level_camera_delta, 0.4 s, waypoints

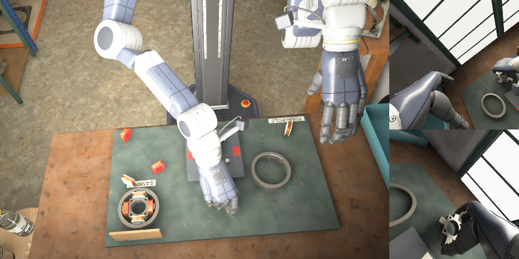R 39 787 279, 0 100 0, 40 0 -91, 56, tips 15 -2 125, 15 94 126, 6 44 65, -10 41 57, -21 40 52. L 227 538 362, 0 100 0, -7 0 100, 96, tips 15 12 123, 21 -106 124, 4 -106 125, -13 -107 122, -28 -104 102. Camera 1644, -4 85 52, 100 4 0

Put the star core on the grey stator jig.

R487465588500525500485t501536498i502464498m500501498r500501499l500500499 L499499502500500500500
